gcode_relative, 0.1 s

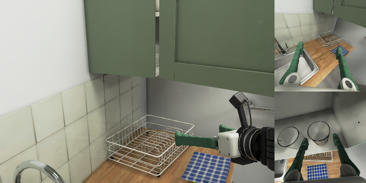R 740 -314 577, 76 -3 -65, -3 -100 0, 95. L 448 376 435, 72 -62 -30, -66 -75 -5, 124. Camera 329 1016 742, 41 -87 -28, -91 -42 -2

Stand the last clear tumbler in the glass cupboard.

T1 G91 G1 X-20.7 Y4.8 Z-2.8
